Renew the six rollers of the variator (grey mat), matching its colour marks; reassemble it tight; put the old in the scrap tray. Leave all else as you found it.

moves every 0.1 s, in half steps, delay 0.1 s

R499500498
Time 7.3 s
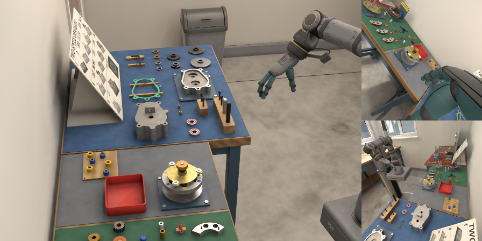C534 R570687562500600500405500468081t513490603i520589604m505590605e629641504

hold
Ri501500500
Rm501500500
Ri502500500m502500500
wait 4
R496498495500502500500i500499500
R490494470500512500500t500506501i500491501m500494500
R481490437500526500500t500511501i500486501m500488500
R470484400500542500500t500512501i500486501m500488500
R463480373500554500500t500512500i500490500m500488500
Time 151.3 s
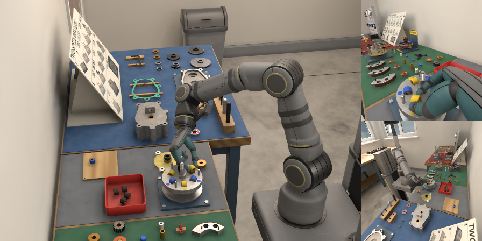C534 R506726524544571444422500438007t513525604i513550605m505537556e565660534

R500506497m500500499
R500506500
R497504502
hold
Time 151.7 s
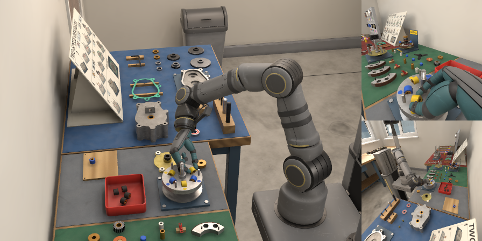C534 R506727524544570444422500438006t512525604i513550605m506537555e565660534

hold
hold
Rt500505499i501496499
Rt500502500i500499500
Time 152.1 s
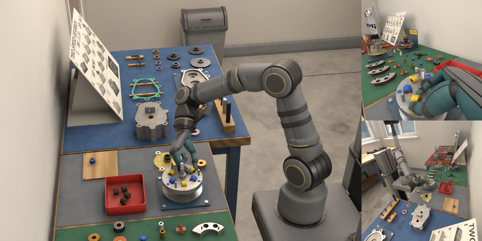C534 R506727524544570444422500438007t514525604i513550605m506537555e565660535

Rt500499500i500501500
Rt500498500i500501500
Rt500498500i500502500
Rt500497500i500503500
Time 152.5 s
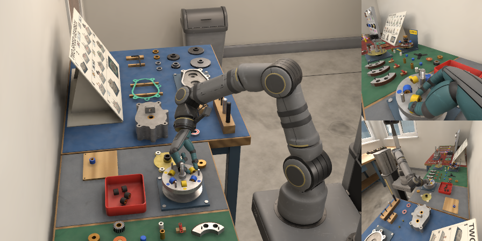C534 R506727524544570444422500438008t514523605i513552606m506537555e565660535

Ri499503500
Rt499497500i499503500
Ri499504500
hold
Ri499504500
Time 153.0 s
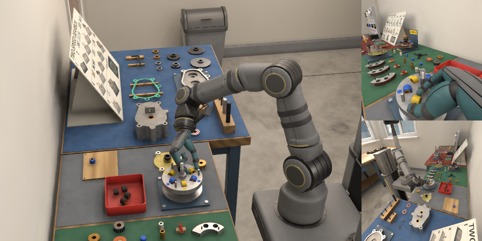C534 R506727524544570444422500438012t514520605i513553605m506537555e565660535

Ri499504501
R500496500i499505501
R501470502
R501440504504502502500t500501500
R496426505518508511500t500502500
R492432506534518522500i501500500m500500502
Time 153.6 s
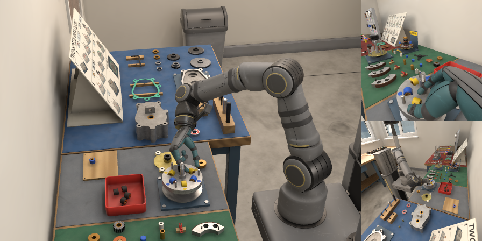C534 R506724524544571444422500438015t513520605i512557606m506537555e566659533

R487450502548524531500
R483466500557530537500t499501500i500499500m500498504
R480478500565530537500m500499504
R479486498567532537500m500499503
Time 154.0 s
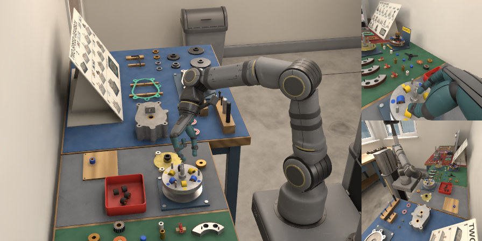C534 R503715525524589460414500449012t513522605i513557606m506536558e579654518

R480496500565530531500m500500502
R482510499560526527500m500500502e561506417
R486528501544520519500e539508441
R490542500528514511500m500501501
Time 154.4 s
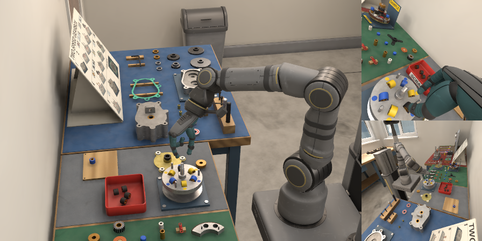C534 R500715526504599490407500463012t513522605i512557606m506535561e589654506

R494536502
R497522502507502502500m500501501
R498510501
hold
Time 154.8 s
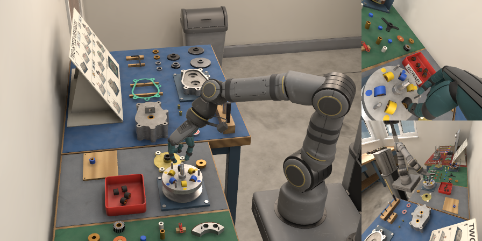C534 R499720526500600499406500467012t513522605i512557606m506536562e590655504

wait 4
R498500501
R497500502
hold
hold
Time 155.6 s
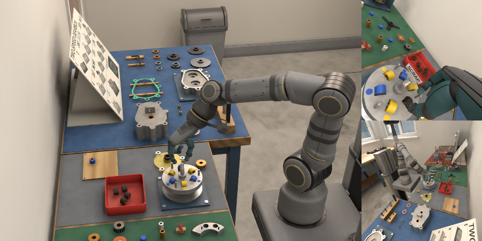C534 R499721526500600500406500467012t513522605i512557606m506537562e590655504

hold
R499514498
R499526498502502499500
R499536498
R500534500
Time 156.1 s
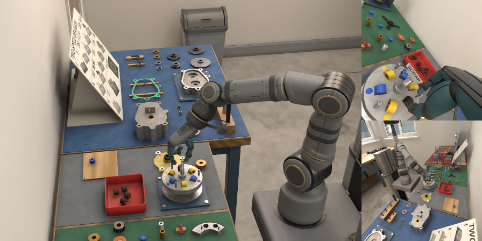C534 R499723526500600500406500467012t513522605i512557606m506537562e589655505

R500524500
hold
hold
hold
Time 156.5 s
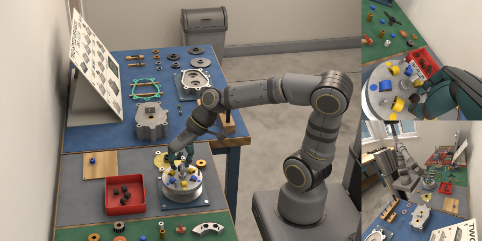C534 R499727526501600500405501467012t513522605i512557606m506537562e589654505

hold
Rt500503500i500496500
Rt500505500i501494500
Rt500505500i501493500
Rt500505500i501493500
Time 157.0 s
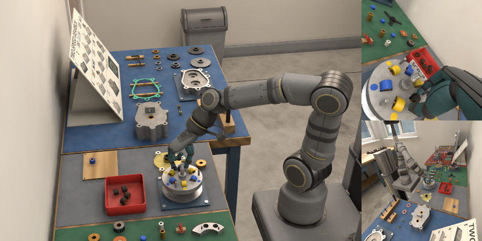C534 R499727526500600500405501467007t513525605i513553606m506537562e589654505

R498500501t500505500i500497500
Rt500503499i500495498
Rt500507498i501491497m500500498
Rt501511496i502487495m500500497
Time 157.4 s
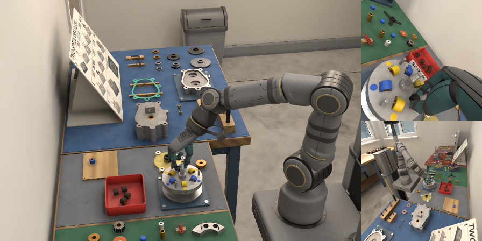C534 R499727526500600500405500467004t513527605i513551606m506537562e589654505

hold
Rm500500497
hold
Ri502489496m500500497
R498494501
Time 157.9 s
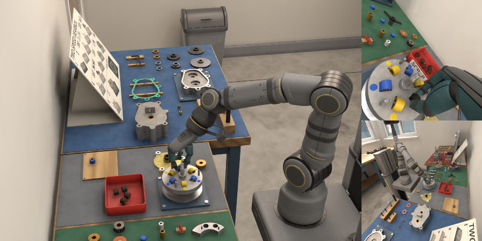C534 R499727526500600500405501467003t513528604i513550605m506537558e589654506

R497466500
R489440496m500500497
R455448476
R415476453
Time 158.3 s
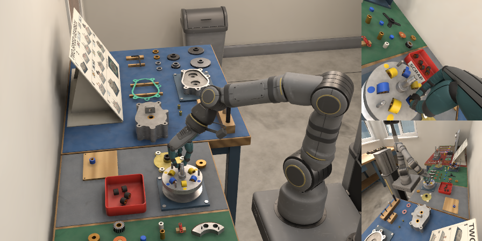C534 R498723526500600500405500467003t513528604i513550605m506537556e590655505

R381510434m500501498
R367532425
R363542420
R363548420
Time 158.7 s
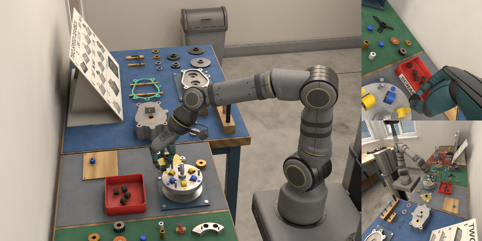C534 R482722517502600501405502467004t513528604i513550605m506538553e576654516

R376558428
R396568438
R428572457
R458566474
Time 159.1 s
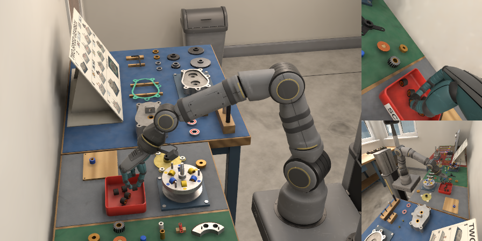C534 R465730507501600500405501467004t513528604i513550605m506538553e563658524

R482548489
hold
hold
hold
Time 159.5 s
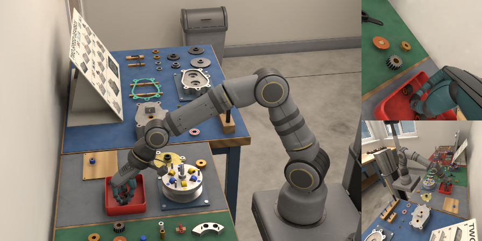C534 R460738504501600500405501467004t512528604i513549605m506538553e555662526

hold
hold
Rt501508498i501492498
Rt500503499i500497499
Rt500499500i500501500
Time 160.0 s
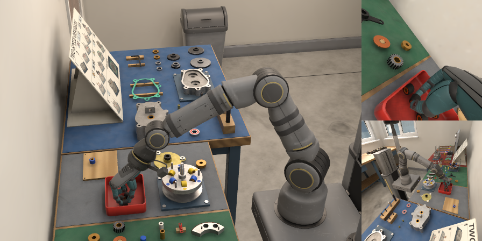C534 R460739504501600500405501467004t512528604i513549605m506538553e555662526

Rt500499500
Rt500498500i500502500
Rt500498500i500502500
Rt501494500i500506500m500500501
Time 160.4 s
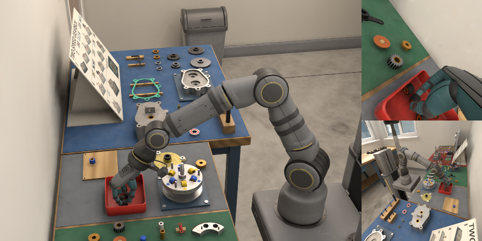C534 R460739504501600500405501467007t512526605i513551606m506538553e555662526

Rt501494500i500508500m500501503
Rm500499505
Rm499500505
Rt500499500m499500505
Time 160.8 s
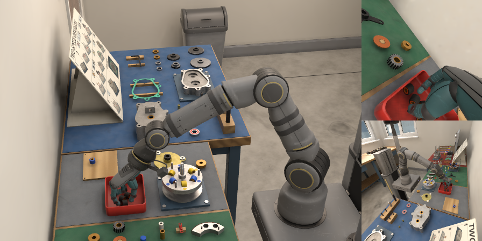C534 R460739504501600500405501467016t513520605i513559606m506538557e555662526

Rm500499504
R498494501m500499503
R496472505498504501500m500499502
R492450513494512499500
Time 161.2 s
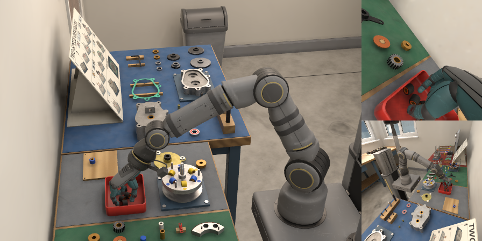C534 R460738504501600500405501467017t513519605i513560606m505537561e556662526

R480450537486530498500
R468464564478550497500
R458484584469566495500
R453494595466574498500
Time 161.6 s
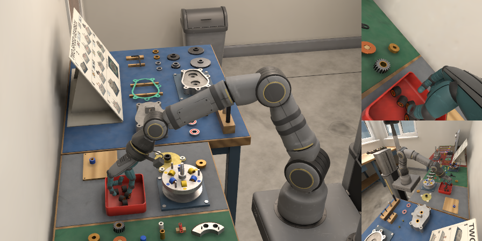C534 R458732508501600495402500479017t513519605i513560606m505536562e556661525

R452498596464576502500
R453502597465576506500
R453502597466576511500
R454502596468578514500
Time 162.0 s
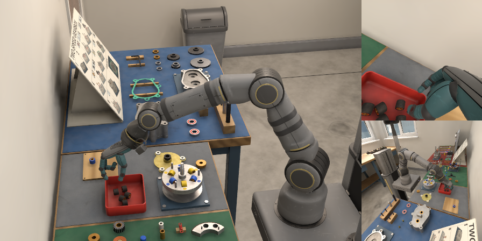C534 R449731523494596474403500524017t513519605i513560606m505536562e552664527

R456502595470578517500
R456502592472576519500
R460502587474572522500
R463500577477566522500
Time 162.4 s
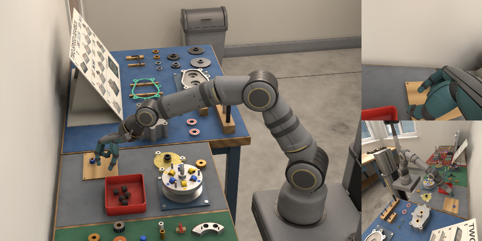C534 R442732537474590465420500561017t513519605i513560606m505536562e549666526

R469500563483554520500
R477500550488542517500
R485500531493528510500
hold
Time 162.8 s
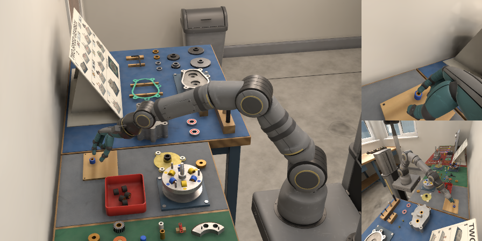C534 R437731546457584466439500579017t513519605i513560606m505536562e546667523

hold
hold
hold
hold
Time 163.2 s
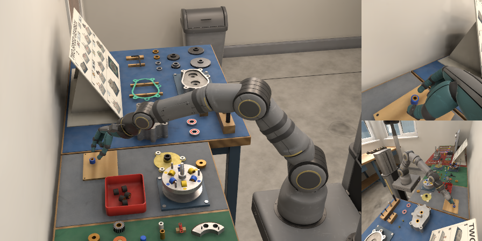C534 R436731548452582468445500583017t513519605i513560606m505536562e545668521

hold
hold
R501500502
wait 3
R487506510t500501500i500499500
R476512518t500505499i500495499
R474522519t500502500i500498500
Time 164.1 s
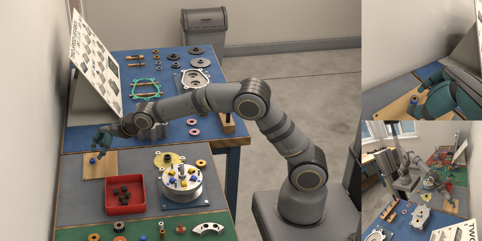C534 R434732549452582468445500583015t513520604i513559605m505536562e544669522

R481528514t500504499i500496499
R489532508t500499500i500501500
R495534504
R497530502
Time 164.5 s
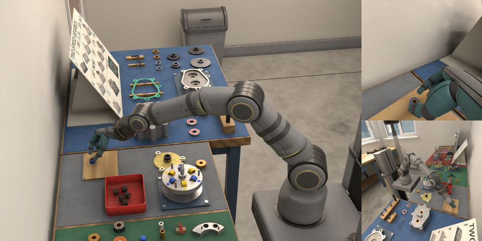C534 R432736551453582468444500583012t513522604i513557605m505536562e541672524

R500526500
R500518500i499500500
hold
hold
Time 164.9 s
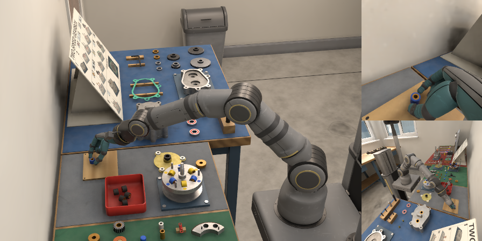C534 R432740551452582468445500583014t513521604i513558605m505536562e540673524

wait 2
Rt500504500i500496500
hold
Ri500496500
Rt499503500i500495500
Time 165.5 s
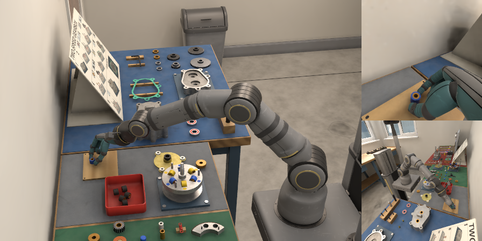C534 R432740551452582468445500583010t513523604i513556605m505536562e540673524

Rt499503500
Rt500503500i501495500
Rt500502499i500497499
Rt500506498i501494498m500500498
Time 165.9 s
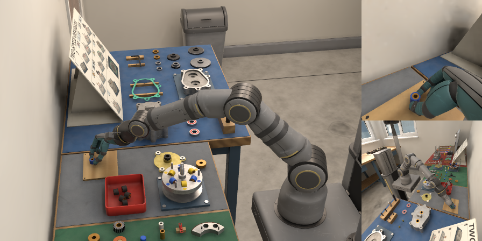C534 R432740551452582468445500583007t513525605i513552606m505536562e540673524

R504484499502500499500m500500497
R514454495505502494500t500504499i500497499
R538436481512506479500t500503499i500498499m500500497
R574434465523514458500e541460427
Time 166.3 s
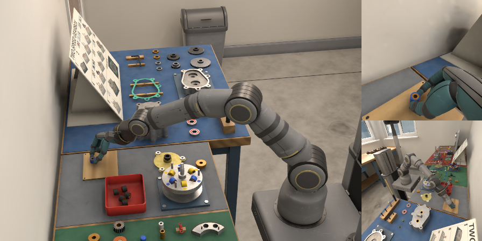C534 R433737551454583470445500583006t513525604i513552605m505537559e541671521

R604442452533522441500m500500498e547460415
R625450447539528429500
R633454448540530423500t501504499i501495499m500500499
R636456448540530420500t501505499m500500498
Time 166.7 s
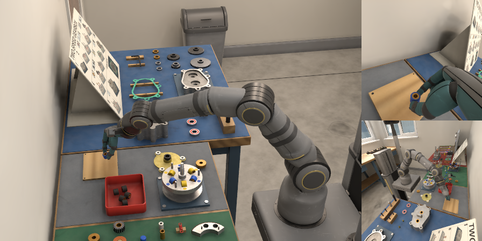C534 R446730545474595484452501587007t513525604i513552605m505537557e547666512

R637458446536530418500t501506499i501494499
R635460444534528415500t501507498i501493498m500500498
R635462444528528414500m500500498
R635464444524528412500t500508498
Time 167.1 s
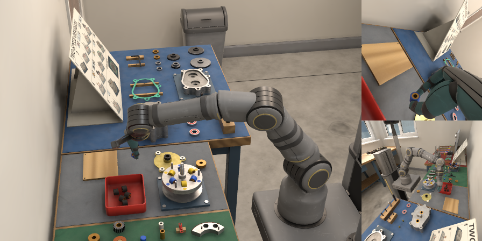C534 R468724538514599505466500594006t513526604i513552605m505537555e550665504

R629474446521528414500i501493498m500501498
R620488450516526421500
R595510460512520436500
R560536470
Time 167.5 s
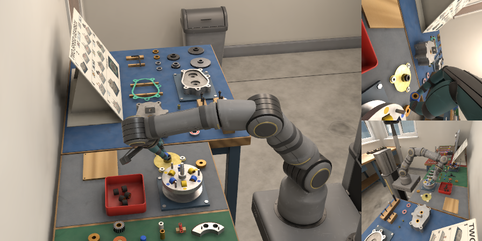C534 R492719529559580511481500598006t513526604i513551605m505538553e548668499

R531544482
R511534492t501506499i501494498
R503518498500502497500t500503499i500496499m500500501
Ri500497499m500499502
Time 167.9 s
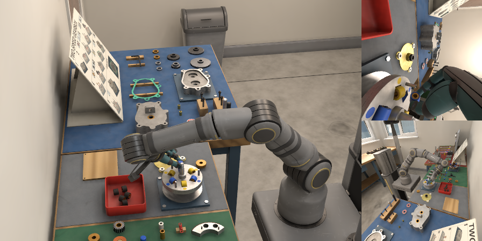C534 R498724526569571511485500599006t513526604i513551605m505538553e547669497

Rm500499503
hold
hold
R500504500499500498500t501505499i501495499m500500501
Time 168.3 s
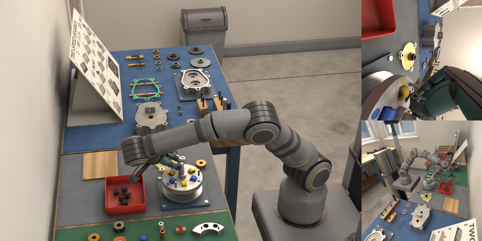C534 R498725526570571510486500599006t513526604i513552605m505537556e547669497

R501508502i501494498
R501510502
R504508502t500505499m500501499
R504506502t500506499
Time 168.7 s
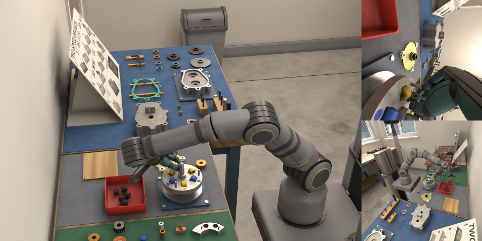C534 R498726526570571510486500599006t514526604i513551605m505537556e546670497

R503506500
R498504501
R497504500
hold
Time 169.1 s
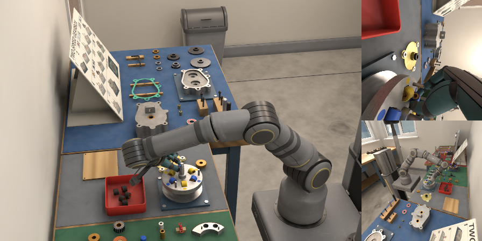C534 R498727526570570510486500599006t514526604i513551605m505538555e546670497

R498502501
hold
hold
Rt500503499i500497499
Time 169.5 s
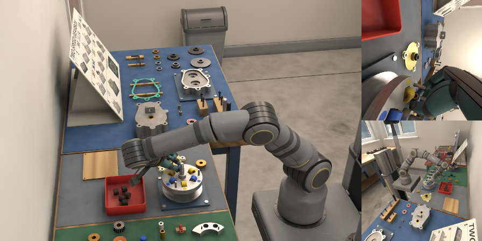C534 R498727526570571510486500599006t513526604i513552605m505538555e546670497

Rt501500500i500500501
Rt500499500i500501500
Rt500498500i500501500
Rt500497500i500502499
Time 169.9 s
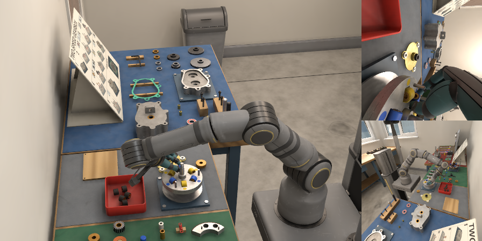C534 R498727526570571510486500599007t513525604i513553605m505538555e546670497

hold
hold
Rt501497500
hold
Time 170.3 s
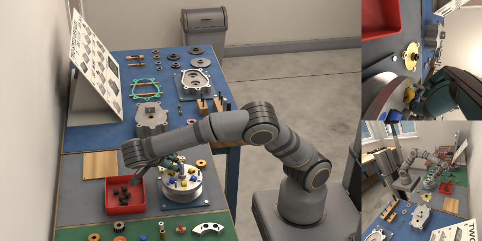C534 R498727527570571510486500599009t513525604i513555605m505538555e546670497

Rt501496501
R498484504500496503500
R497460510499490506500t501495501
R493452518497474512500
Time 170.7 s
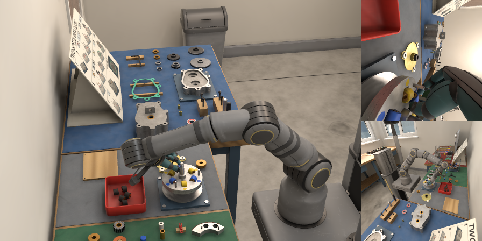C534 R498726527570571510485500599011t514523604i513555605m505538555e546670497

R491462529494454522500t500499500m500500502
R490484537490436530500t499501500m500499504
R490498540487426532500i500501501m500500503
R491508542482422533500m500501503
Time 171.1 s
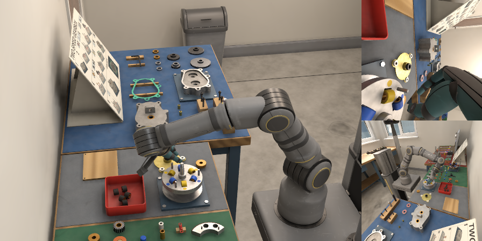C534 R496721532554580525457501590012t513522605i513556605m505537558e559660502

R490512540478420531500m500500502
R491514542473420530500m500500502
R491514542471418529500
R491514544469418525500m500500502
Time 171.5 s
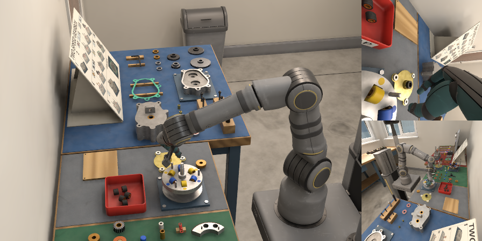C534 R494723538532589532427501569012t513522605i513556606m505537560e572655511

R489514543466418521500
R489514546463420517500
R486512545462422513500
R484508549464426512500e522512573
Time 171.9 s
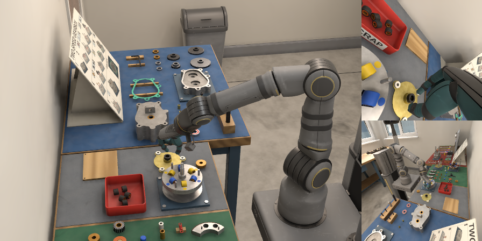C534 R492727545509598520404503526012t513522605i513556606m506537562e587654523

R483506548467430512500
R483510545470436507500
R487514537474446502500
R490516527482460499500
